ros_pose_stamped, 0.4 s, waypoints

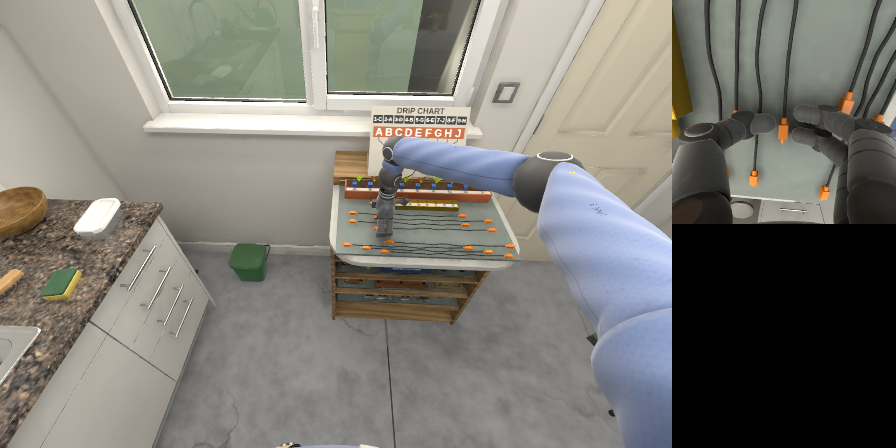R 917 -165 857, 1 1 -100, -100 -5 -1, 19, tips 0 -21 158, 15 21 160, -15 21 160. Base. Camera 139 -4 1712, 68 2 -73, 2 -100 0
pose: {position: {x: 0.9174, y: -0.1654, z: 0.8572}, orientation: {x: -0.723, y: 0.691, z: -0.001, w: 0.006}}
gripper: {position: 0.0195}
thumb: {thumb_x: 0.0000, thumb_y: -0.0214, thumb_z: 0.1581}
index: {index_x: 0.0152, index_y: 0.0205, index_z: 0.1599}
middle: {middle_x: -0.0152, middle_y: 0.0206, middle_z: 0.1598}
base: {forward: 0.0000, left: 0.0000, turn_left: 0.000}

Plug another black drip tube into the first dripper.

pose: {position: {x: 0.9180, y: -0.1656, z: 0.8553}, orientation: {x: -0.723, y: 0.691, z: 0.001, w: 0.004}}
gripper: {position: 0.0213}
thumb: {thumb_x: 0.0000, thumb_y: -0.0226, thumb_z: 0.1586}
index: {index_x: 0.0152, index_y: 0.0204, index_z: 0.1600}
middle: {middle_x: -0.0152, middle_y: 0.0205, middle_z: 0.1599}
